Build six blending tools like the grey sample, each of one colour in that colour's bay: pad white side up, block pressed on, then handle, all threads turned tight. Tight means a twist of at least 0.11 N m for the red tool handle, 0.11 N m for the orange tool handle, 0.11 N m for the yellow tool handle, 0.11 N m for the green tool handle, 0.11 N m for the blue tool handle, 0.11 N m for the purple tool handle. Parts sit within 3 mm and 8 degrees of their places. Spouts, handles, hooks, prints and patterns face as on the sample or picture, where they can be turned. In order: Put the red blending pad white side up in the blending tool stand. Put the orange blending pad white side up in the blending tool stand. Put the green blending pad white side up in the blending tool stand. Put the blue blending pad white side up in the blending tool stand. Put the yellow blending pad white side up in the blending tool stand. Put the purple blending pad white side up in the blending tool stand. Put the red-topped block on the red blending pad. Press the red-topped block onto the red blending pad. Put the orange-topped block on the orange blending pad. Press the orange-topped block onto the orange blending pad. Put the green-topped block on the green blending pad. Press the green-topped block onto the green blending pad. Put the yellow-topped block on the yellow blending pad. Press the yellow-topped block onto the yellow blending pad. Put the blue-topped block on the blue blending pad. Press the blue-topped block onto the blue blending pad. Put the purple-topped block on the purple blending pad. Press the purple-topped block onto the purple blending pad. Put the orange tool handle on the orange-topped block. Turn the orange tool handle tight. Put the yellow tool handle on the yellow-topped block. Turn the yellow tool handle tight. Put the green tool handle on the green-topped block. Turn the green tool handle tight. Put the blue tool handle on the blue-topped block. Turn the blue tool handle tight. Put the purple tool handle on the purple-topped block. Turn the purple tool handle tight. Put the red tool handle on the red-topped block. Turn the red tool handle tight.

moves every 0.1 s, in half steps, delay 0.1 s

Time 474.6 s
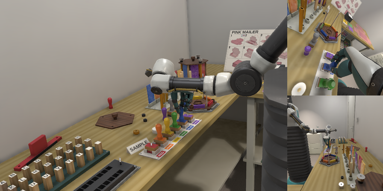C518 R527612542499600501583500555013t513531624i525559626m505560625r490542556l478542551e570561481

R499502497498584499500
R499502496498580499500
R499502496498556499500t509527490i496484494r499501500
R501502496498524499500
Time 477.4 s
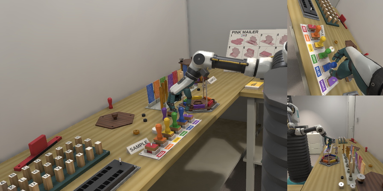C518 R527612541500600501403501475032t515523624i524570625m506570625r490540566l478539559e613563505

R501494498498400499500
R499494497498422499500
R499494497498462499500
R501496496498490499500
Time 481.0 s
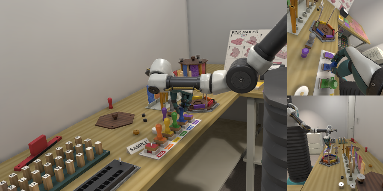C518 R527612542499600501589500545014t512531624i524560625m506561625r490543556l478541551e567558482

R499502496498584499500
R499502496498562499500
R501502498498530499500
R501502496
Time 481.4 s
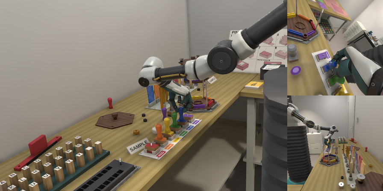C518 R527612542500600501600500497014t514532624i524561625m506561625r490543556l478541551e559546489

hold
Rt506524491
R501500496498502499500t503512497i499494498m500495498
R499496496t500499500i500501500m500501500
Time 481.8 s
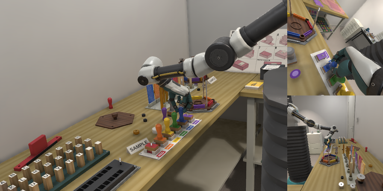C518 R527612542500600501600500496014t514532624i524561625m506561625r490543556l478541551e558546489

R499496497500480500500t500498500i500502500m500502500
R499496497499444502500t500496500i500504500m500504500
R502496494498416499500t501492500i500509500m500509500r500499502l500499501
R505496493500398500500t501493500i499509500m500510501r500499504l500499503
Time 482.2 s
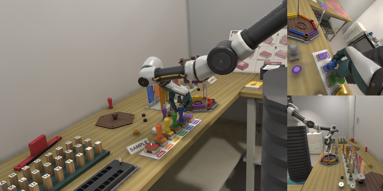C518 R527612542499600500598501520021t514528624i524564626m506564625r490543556l478541551e565555484

R502496494500390500500t501496500i499505500m500505501r500497505l501497504
R502496494500386500500m500500501r500499506l501499505
R501496498502388501500i500499500
R503498499502390501500m500499500r500501503l500500502
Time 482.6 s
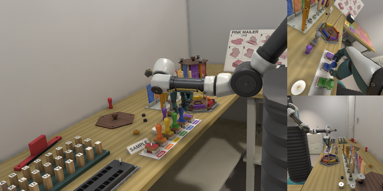C518 R527612541499600499555501584033t514523624i524571626m506571626r490540562l479539556e583571475

R503498499502388501500r500500502l500500502
R501496498500388500500r500500502
R501496496500388500500l500500502
R499496497500386500500r500500501
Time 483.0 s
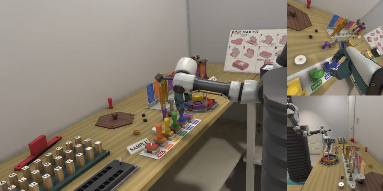C518 R527612541500600499477501597033t514523624i524571626m506570626r490541565l478539558e603576476

R499498497499388502500
R499496497499390502500
R501496498497392501500
R499496497497396501500
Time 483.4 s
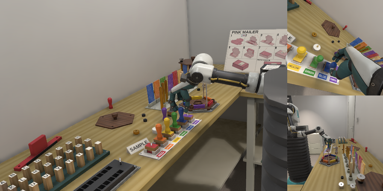C518 R527611541501600501414500552033t515523624i524571626m506570626r490540566l478539559e617572491

R501498498497400501500
R498498499498404499500
R498496499498404499500
R498494499497402501500
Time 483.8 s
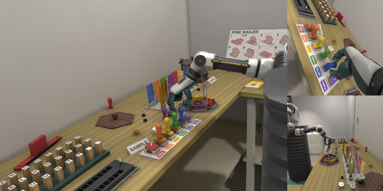C518 R527612541501600501402501482033t515523624i524571626m506570626r490540566l478539559e614564504

R500494500497398501500
R501494498498410499500
R499494496498448499500
R499496496498482499500
